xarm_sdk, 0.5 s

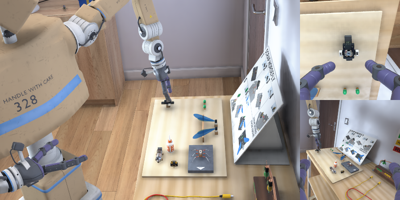R 324 -120 329, 19 98 -7, 97 -17 15, 126, tips 0 -74 146, 0 74 147. L 169 571 75, 18 11 -98, -50 86 0, 49, tips 0 33 146, 0 -32 146. Base. Camera 1080 -645 1030, -54 64 -54, 80 59 -10
right.set_servo_cartesian([324.1, -119.7, 329.1, 115.1, -80.3, 144.4])
right.set_gripper_position(850)
right.move_thumb(0.0, -74.4, 146.1)
right.move_index(0.0, 73.6, 146.7)
left.set_servo_cartesian([169.1, 570.7, 75.3, -180.0, 12.1, -149.8])
left.set_gripper_position(328)
left.move_thumb(0.0, 33.1, 145.9)
left.move_index(0.0, -32.1, 146.1)
base.move(0.0, 0.0, 0.0)

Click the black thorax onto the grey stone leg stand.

right.set_servo_cartesian([324.0, -119.9, 329.1, 114.4, -80.3, 145.2])
left.set_servo_cartesian([166.8, 567.8, 59.4, -179.9, 12.1, -149.7])
left.set_gripper_position(331)
left.move_thumb(0.0, 32.6, 146.0)
left.move_index(0.0, -32.5, 146.2)
base.move(0.2, 0.2, 0.0)
